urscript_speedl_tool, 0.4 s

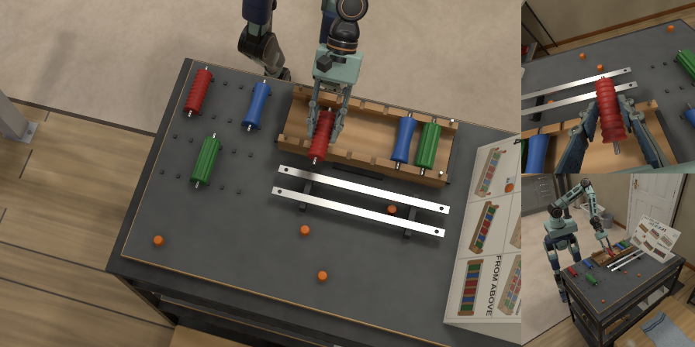R 60 1349 631, -20 70 -68, -96 -1 28, 39. Camera 1485, -5 93 37, 100 6 0

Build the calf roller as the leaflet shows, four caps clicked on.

speedl(in_tool([-0.075, -0.200, -0.067, 0.00, 0.00, 0.00]), a=5)
rq_move(222)
